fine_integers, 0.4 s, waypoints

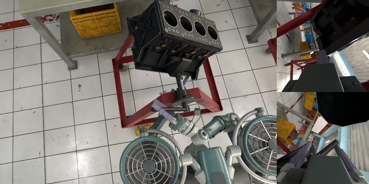R 369 184 809, 71 68 17, -39 18 90, 80. L 554 -38 543, 72 -62 30, -23 20 95, 0. Camera 160 241 1690, 30 1 -96, -16 -98 -6
36851,18405,80869,3202,15652,15636,8000,55395,-3787,54332,11799,5400,7417,0

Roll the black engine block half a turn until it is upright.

36419,20158,77610,1118,17200,13986,8000,55467,-6833,57395,11860,4655,6541,0
